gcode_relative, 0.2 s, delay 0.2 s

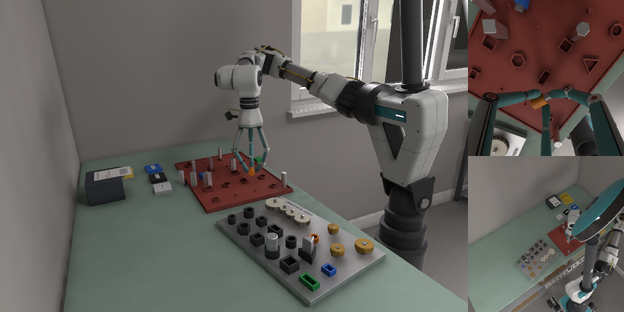R 469 -201 904, 0 0 -100, -99 -15 0, 20, tips 0 -18 199, 13 7 199, -14 8 199. Base. Camera 806 703 1301, -28 -90 -34, -95 31 -5

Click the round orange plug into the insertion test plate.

G91 G1 X10.9 Y18.0 Z-13.8 A0.0 B-0.3 C7.3 S4.9
M100 (thumb) 0.0 1.1 -0.5
M100 (middle) 0.8 -1.7 -0.8
